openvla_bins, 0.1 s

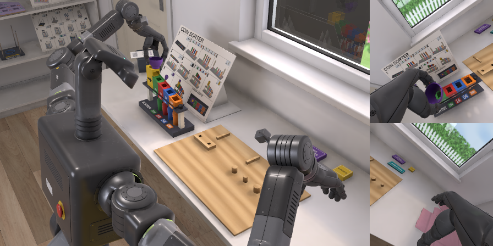R 290 180 1005, 3 84 55, 85 -31 43, 96, tips 15 -12 123, 21 106 124, 4 106 125, -13 107 122, -28 104 102. L -115 -251 1702, -1 91 41, -85 21 -48, 47, tips 14 -15 124, 24 -77 125, 6 -76 125, -10 -42 56, -21 -42 51. Base. Camera 985, -3 -83 -55

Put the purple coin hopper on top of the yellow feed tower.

128 128 128 128 128 128 255 128 128 128 128 128 128 128 128 128 128 128 128 128 128 128 125 124 139 128 128 128 87 128 128 128 128 128 128 128 128 128 128 128 128 128 128 128 128 128 128
